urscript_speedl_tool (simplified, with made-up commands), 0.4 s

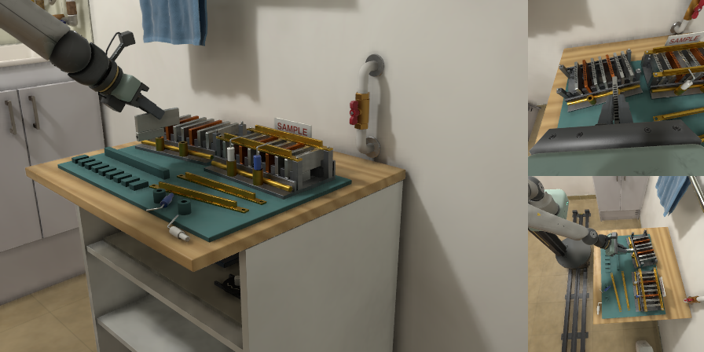R -236 272 1179, 57 65 51, 67 1 -75, 8. Base. Camera 400, -1 34 94, 100 2 0

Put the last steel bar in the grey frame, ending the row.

speedl(in_tool([0.122, -0.221, 0.102, 0.22, 0.00, -0.01]), a=5)
rq_move(254)
set_base([0.000, 0.000, 0.000])
